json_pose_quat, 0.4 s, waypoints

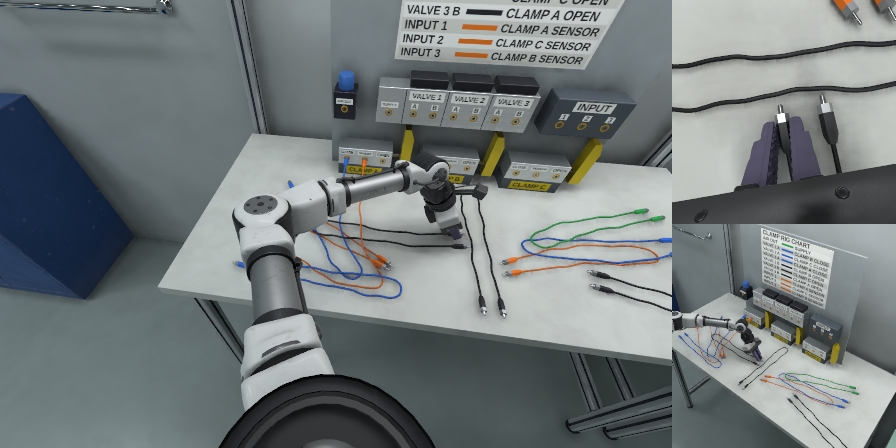R 733 -348 16, -5 -50 -87, -99 10 0, 13. Base. Head -4 48. Camera 249 -6 608, 67 -5 -74, -7 -100 0
{"arm": {"position": [0.733, -0.348, 0.016], "rotation": [0.193, 0.648, -0.716, 0.174], "gripper": 0.013}, "base": [0.000, 0.000, 0.000], "head": [-0.070, 0.838]}

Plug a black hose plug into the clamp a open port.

{"arm": {"position": [0.742, -0.338, 0.052], "rotation": [0.185, 0.681, -0.684, 0.183], "gripper": 0.001}}
